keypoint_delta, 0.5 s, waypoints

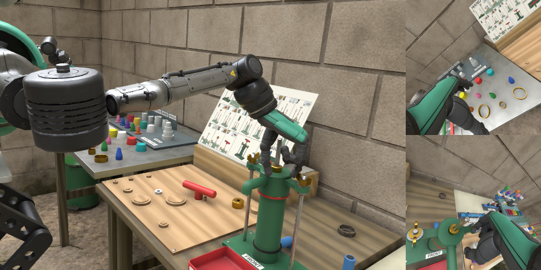R 180 257 664, 0 100 -1, 100 0 -3, 23, tips 15 19 124, 15 70 125, 6 44 74, -10 40 66, -21 39 60. L -441 259 1294, 0 100 0, -81 0 -59, 96, tips 15 12 123, 21 -106 124, 4 -106 125, -12 -107 122, -28 -104 102. Camera 501, 2 27 96, 100 -6 0

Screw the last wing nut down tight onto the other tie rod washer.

R512501508495499501504499501i500506501m500500500r500500500l500500500 L501500500499500501499501501
